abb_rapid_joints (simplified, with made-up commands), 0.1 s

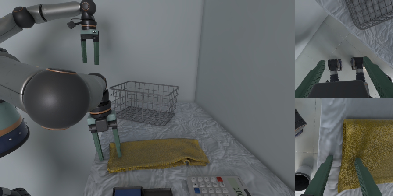R joints 110 92 -121 140 -109 83 1, 291 -354 17, 13 -11 -99, 74 -65 17, 46. L joints 125 0 -106 56 128 -97 54, 473 -5 272, 0 0 -100, 0 -100 0, 80. Torso joints 232. Camera -75 -805 361, 74 62 -26, 65 -76 3
T_ROB_R: MoveAbsJ [109.6,92.0,-121.0,139.6,-108.9,83.3,1.1], v10, fine, tool0;
T_ROB_R: g_MoveTo 45.6;
T_ROB_L: MoveAbsJ [125.0,-0.3,-106.3,55.9,127.6,-97.4,53.6], v10, fine, tool0;
T_ROB_L: g_MoveTo 80.0;
Set_torso [231.6];

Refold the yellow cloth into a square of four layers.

T_ROB_R: MoveAbsJ [109.3,91.8,-121.2,138.3,-109.1,82.6,0.2], v60, fine, tool0;
T_ROB_R: g_MoveTo 26.6;
T_ROB_L: MoveAbsJ [125.0,-0.4,-106.3,55.7,127.6,-97.5,53.5], v10, fine, tool0;
